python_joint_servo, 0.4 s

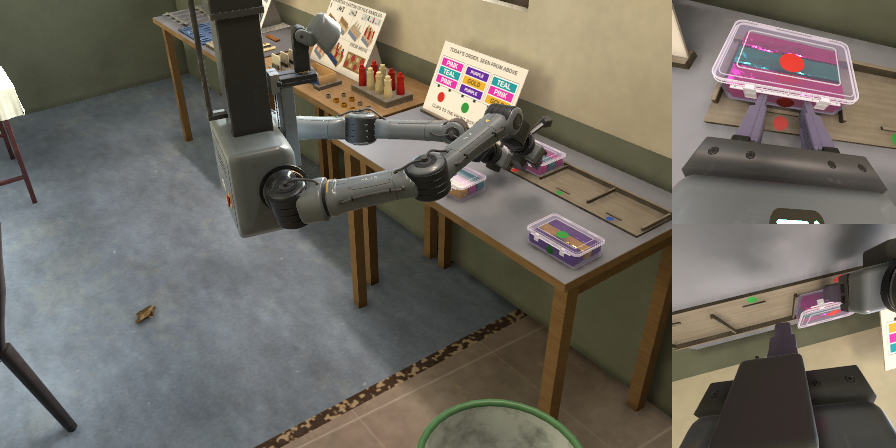R joints 102 27 -90 56 -57 4 -75, 782 -180 913, 60 32 -73, -34 93 13, 0. L joints 85 -15 -76 24 -34 -52 -74, 818 -26 832, 83 20 -53, 23 -97 0, 44. Torso joints 159. Base. Camera -265 -1666 1857, 23 81 -54, 95 -32 -6
right.servo_j([1.779, 0.479, -1.566, 0.975, -1.002, 0.069, -1.317])
right.gripper.move(0.000)
left.servo_j([1.489, -0.256, -1.333, 0.417, -0.595, -0.903, -1.289])
left.gripper.move(0.044)
torso.move(0.159)
base.move(0.000, 0.000, 0.000)

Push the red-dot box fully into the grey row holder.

right.servo_j([1.779, 0.478, -1.567, 0.974, -1.002, 0.070, -1.318])
left.servo_j([1.488, -0.262, -1.332, 0.401, -0.585, -0.895, -1.299])
